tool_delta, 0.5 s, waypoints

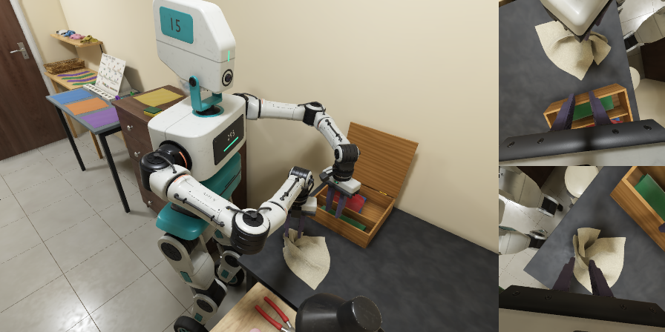R 158 798 704, 0 100 0, 99 0 -17, 34. L 314 750 769, 0 100 0, -62 0 79, 34. Base. Camera 883, 0 58 82, 100 0 0

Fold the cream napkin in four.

R425538495501500537500 L531509540500500435500 B500500500
